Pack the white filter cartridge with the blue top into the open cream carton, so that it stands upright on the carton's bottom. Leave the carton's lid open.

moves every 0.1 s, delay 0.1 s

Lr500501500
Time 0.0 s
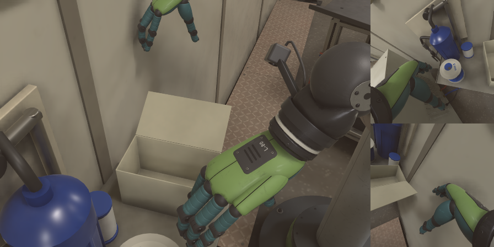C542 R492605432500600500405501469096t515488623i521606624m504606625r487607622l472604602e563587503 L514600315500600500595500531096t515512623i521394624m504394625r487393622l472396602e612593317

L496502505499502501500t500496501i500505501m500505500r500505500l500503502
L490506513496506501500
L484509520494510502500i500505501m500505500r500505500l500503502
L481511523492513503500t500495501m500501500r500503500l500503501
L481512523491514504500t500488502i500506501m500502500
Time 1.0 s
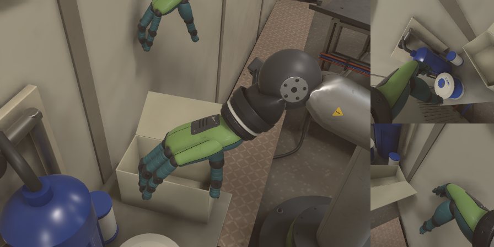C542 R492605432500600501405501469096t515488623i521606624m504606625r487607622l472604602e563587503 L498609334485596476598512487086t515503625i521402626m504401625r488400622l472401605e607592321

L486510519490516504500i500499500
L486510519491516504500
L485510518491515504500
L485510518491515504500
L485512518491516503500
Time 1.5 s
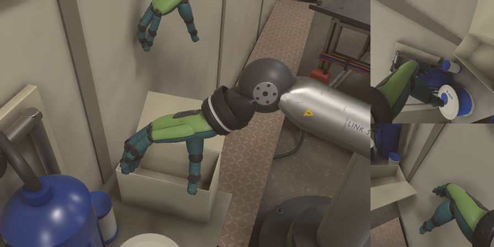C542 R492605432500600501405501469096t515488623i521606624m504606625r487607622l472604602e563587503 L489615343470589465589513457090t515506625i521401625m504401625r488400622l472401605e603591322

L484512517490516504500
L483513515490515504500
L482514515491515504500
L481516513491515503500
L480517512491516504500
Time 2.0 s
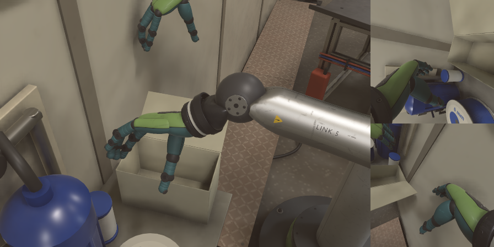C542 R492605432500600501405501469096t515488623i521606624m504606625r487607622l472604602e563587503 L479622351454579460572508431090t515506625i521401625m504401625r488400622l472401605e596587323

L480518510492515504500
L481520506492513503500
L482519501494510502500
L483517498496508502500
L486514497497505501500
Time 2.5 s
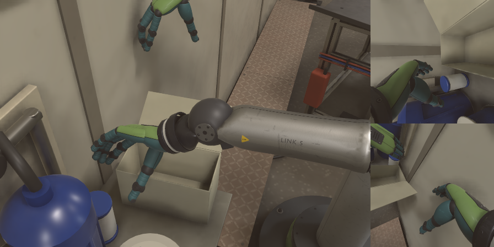C542 R492605432500600501405501469096t515488623i521606624m504606625r487607622l472604602e563587503 L468632354441571462555501416090t515506625i521401625m504401625r488400622l472401605e586580326

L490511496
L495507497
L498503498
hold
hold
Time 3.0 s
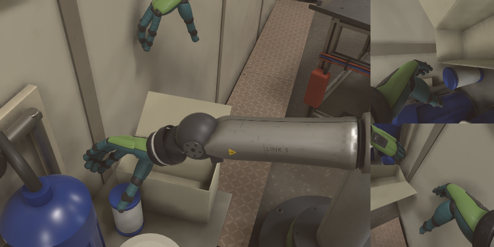C542 R492605432500600500405501469096t515488623i521606624m504606625r487607622l472604602e563587503 L465635353440571462553500415090t515506625i521401625m504401625r488400622l472401605e583577328

hold
L501499500502497499500
L502499501505494497500
L503499502508491496500
L502498501509489495500
L502498501509488494500
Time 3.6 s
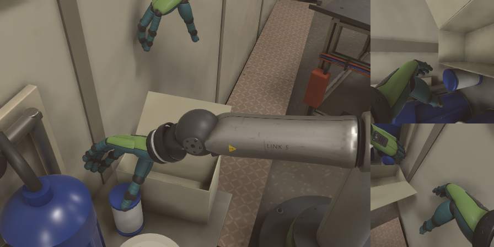C542 R492605432501600500405501469096t515488623i521606624m504606625r487607622l472604602e563587503 L466635353448577463562504422090t515506625i521401625m504401625r488400622l472401605e584579330

L502498501510488493500
L502498501510487494500
L502499501510487494500
L502499501510487494500
L501498500510488494500
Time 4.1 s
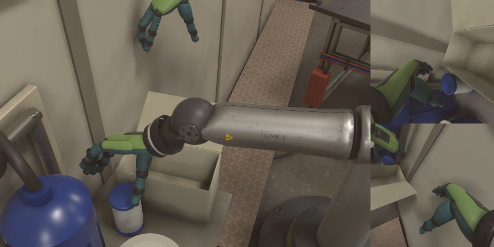C542 R492605432500600500405501469096t515488623i521606624m504606625r487607622l472604602e563587503 L468634354466589469579509440090t515506625i521401625m504401625r488400622l472401605e583580334

L501498500510488494500
L501498500509488494500
L502499501508489494500
L502499501508491495500
L502499500506493496500
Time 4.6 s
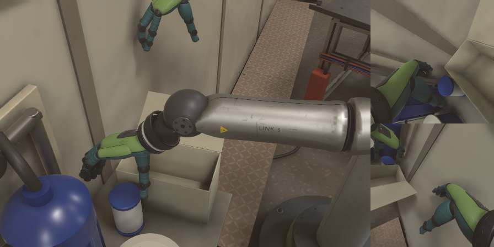C542 R492605432500600500405501469096t515488623i521606624m504606625r487607622l472604602e563587503 L469634355482596480591509460090t515506625i521401625m504401625r488400622l472401605e581580337

L502499500505494497500
L501499500503495498500
L501500500502497499500
L500500500501498499500
hold
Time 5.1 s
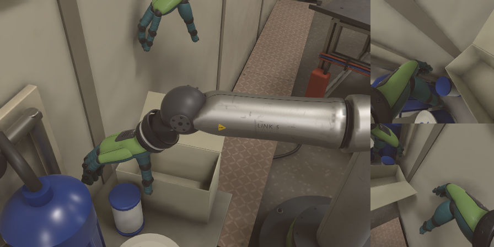C542 R492605432500600500405501469096t515488623i521606624m504606625r487607622l472604602e563587503 L470634355488598485595507469090t515506625i521401625m504401625r488400622l472401605e581580338

L500500501
hold
hold
hold
L500511499t500495500i500505500m500506500r500506500l501509504
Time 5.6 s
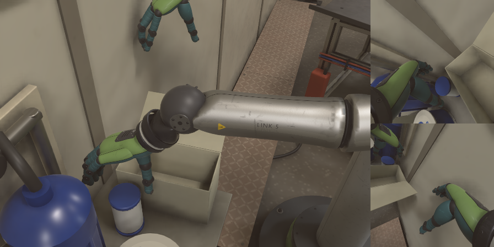C542 R492605432500600500405501469096t515488623i521606624m504606625r487607622l472604602e563587503 L470634355488598485595507470090t515506625i521401625m504401625r488400622l472401605e581580338

L500523499t500490500i500511500m500511500r500511500
L500529500t500489500i500511500m500511500r500511500
L500528500t500496500i500501500m500501500r500505500l500502501
L500523500t500483500i500508501m500504500r500502500l500501501
L500517499t500498500i500502500m500501500r500501500
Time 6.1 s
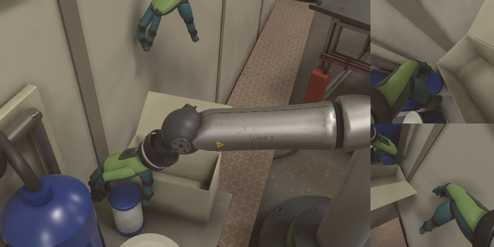C542 R492605432500600500405501469096t515488623i521606624m504606625r487607622l472604602e563587503 L470647354488598485595507470069t515494625i521410626m504410625r488411622l472409609e579579343

L500509500t500491500i500506500m500505500e497496501
Lt500506499i500498499m500501500
hold
Lt500501500i500501500m500503500r500503500l500502500
Lt500496500i500505500m500505500r500505500l500504500
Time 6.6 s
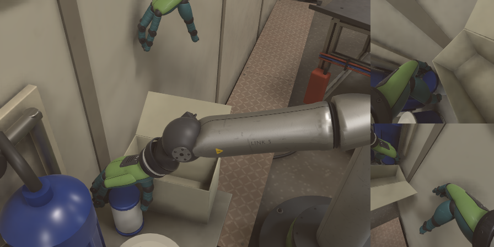C542 R492605432500600500405501469096t515488623i521606624m504606625r487607622l472604602e563587503 L470649355488598485595507470064t515492624i521413625m504414625r488412622l473411609e578578343

Li500505500r500505500l500504500
Lt500496500i500504500m500505500r500505500l500505500
Lt500501500i500499500m500505500r500505500l500505500
Lt500494500i500503500m500502500r500506500l500505500
Lt501478497i500511499m500504499r500504500
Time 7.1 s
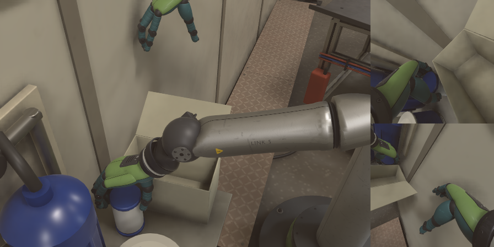C542 R492605432500600500405501469096t515488623i521606624m504606625r487607622l472604602e563587503 L470649354488598485595507470056t515489625i521417626m504419626r488421622l473419609e578578343

Lt503463491i499519497m500508498l500502500
Lt503461489i499521496m500511497
Lt503461488i499524495m500515496r500501500l500502500
Li499525495m501516496r500503500l500503500
hold
hold
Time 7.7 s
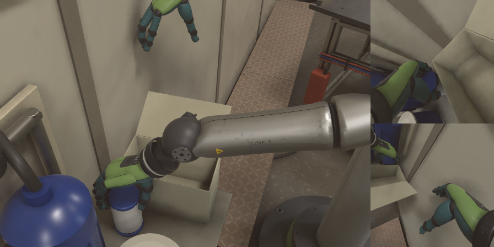C542 R492605432500600500405501469096t515488623i521606624m504606625r487607622l472604602e563587503 L470649354488598485595507470051t516484624i521418625m504418625r488425622l473423609e578578343

L500487500
L500474500t502462488r500505499
L499461500501501500500
L500454500501503500500
L500449499500504500500
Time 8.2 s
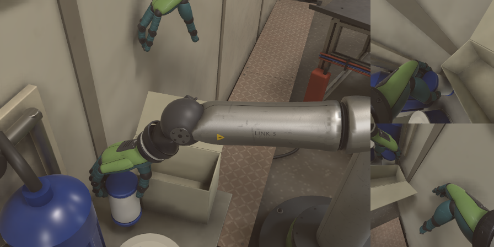C542 R492605432501600500405501469096t515488623i521606624m504606625r487607622l472604602e563587503 L470634355488598486594507468051t516484625i521418625m504419625r487426621l473424609e581579336

L501449500500505500500
L506450506500505500500
L513456512500506500500
L524472522500506499500
L532488529500506499500
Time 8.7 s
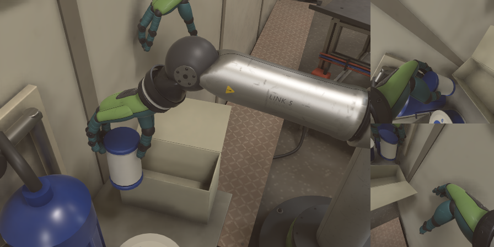C542 R492605432501600500405501469096t515488623i521606624m504606625r487607622l472604602e563587503 L476610360486598487591507459051t516485625i521418625m504419625r487427621l473424609e583578329

L533499530500505500500e517515495
L530503526500504500500
L524506521
L519509517501502499500
L512510511t501461488m501515497
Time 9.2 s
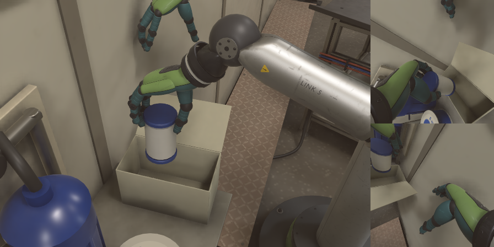C542 R492605432501600500405501469096t515488623i521606624m504606625r487607622l472604602e563587503 L491612373485598488588507453051t516485625i521418625m504419625r487427621l473424609e592586328

L506509506
L502505503
hold
hold
hold
L500510500
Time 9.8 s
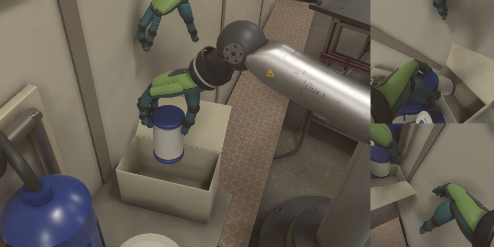C542 R492605432500600500405501469096t515488623i521606624m504606625r487607622l472604602e563587503 L492615375486598488588507452051t516485625i521418625m504419625r487427621l473424609e593587329

L500521500
L500530499
L500535499
L500538500
L500538500
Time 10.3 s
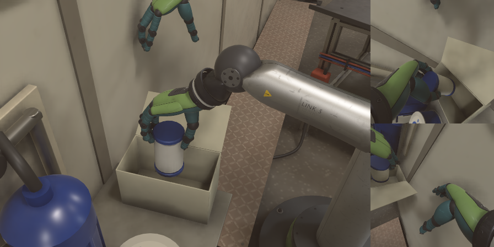C542 R492605432500600500405501469096t515488623i521606624m504606625r487607622l472604602e563587503 L492629374486598488588507452051t515485625i521418625m504419625r487427621l473424609e596590332

L500534501
L500529500t500461488
L500524500
L501519500
L501513500
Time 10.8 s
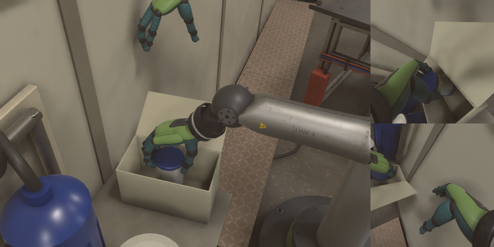C542 R492605432500600500405501469096t515488623i521606624m504606625r487607622l472604602e563587503 L492646375486598488588507452051t514485624i521418625m504418625r487426621l473424609e597593335

L500508500
hold
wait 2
L500501500t501480496i500512499m500508499r500502500
Lt499500500i500501500m500501500r500501500
Lt500501500i500499500m500499500r500499500l500499500
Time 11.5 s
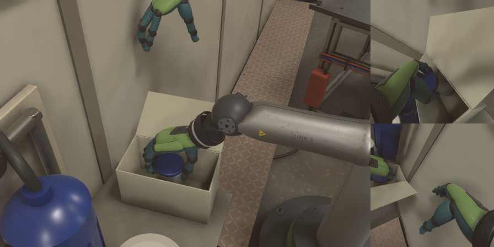C542 R492605432500600500405501469096t515488623i521606624m504606625r487607622l472604602e563587503 L492648375486598488588507452052t513485624i521418625m504418625r487426622l473424609e597593336

Lt500501500i500498500m500498500r500498500l500498500
Lt501500500i500498500m500497500r500497500l500497500
Lt500501500i500497500m500497500r500497500l500496500
Lt501510500i500492500m500492500r500489500l500489500
Lt501512500i500490500m500491500r500486500l500487499
Lt501508500i500493500m500494500
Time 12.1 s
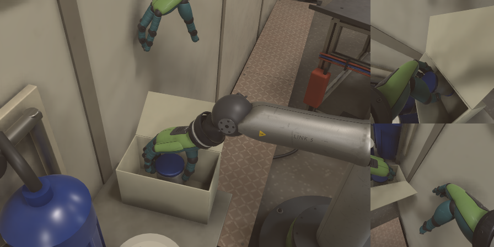C542 R492605432500600500405501469096t515488623i521606624m504606625r487607622l472604602e563587503 L492649375486598488588507452066t514492625i521411625m504411626r487418622l472414610e597593336

Li500499500m500499500
L500495500t501502500i500499500m500499500r500495500l500497499
L500487500i499500500l500497499
L500475500i500499500
L500464500
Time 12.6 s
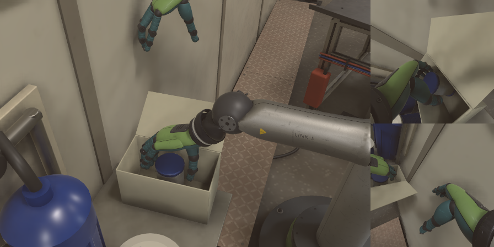C542 R492605432500600500405501469096t515488623i521606624m504606625r487607622l472604602e563587503 L492645375486598488588507452078t515500624i521407625m504407626r487406622l472406607e598593334

L501456499t500506500i500494500m500494500r500494500l500495498
L504453497t500511499i500492500m500489500r501491500l500492496
L508456495r501491500l500492496
L512463493t500505499i500495499r500494500
L514472492
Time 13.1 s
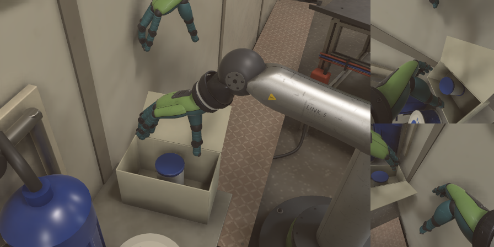C542 R492605432501600500405501469096t515488623i521606624m504606625r487607622l472604602e563587503 L495622373485598488588508452096t515510624i521398625m503396626r488397622l472398604e597590328

L514480493
L510488495i500499500
L505495497
hold
hold
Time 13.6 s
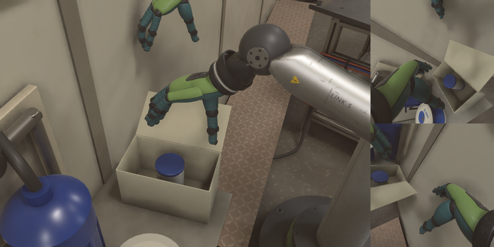C542 R492605432501600500405501469096t515488623i521606624m504606625r487607622l472604602e563587503 L500614370485598488588507452096t515510624i521395625m503396626r487395622l472397603e599589324

hold
hold
hold
hold
hold
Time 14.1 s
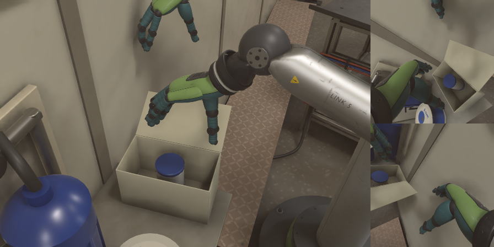C542 R492605432500600500405501469096t515488623i521606624m504606625r487607622l472604602e563587503 L500614370486598488588507452096t515510624i521396625m503396626r487395622l472397603e599589324

hold
hold
hold
hold
hold
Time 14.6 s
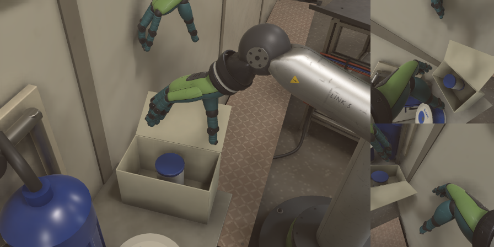C542 R492605432500600500405501469096t515488623i521606624m504606625r487607622l472604602e563587503 L500614370486598488588507452096t515510624i521396625m503396626r487395622l472397603e599589324

done
